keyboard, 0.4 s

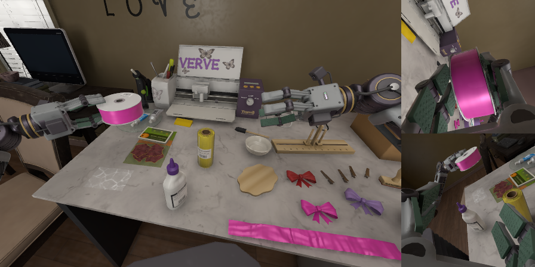R 164 208 374, -96 24 11, 26 75 61, 87. L -305 245 459, 79 1 62, 1 -100 0, 46. Camera 513, 0 60 80, 100 0 0

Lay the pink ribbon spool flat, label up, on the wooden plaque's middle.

R> a11 r6 w3 k14 e3 j7 x1 L> d90 r27 s19 e1 x16
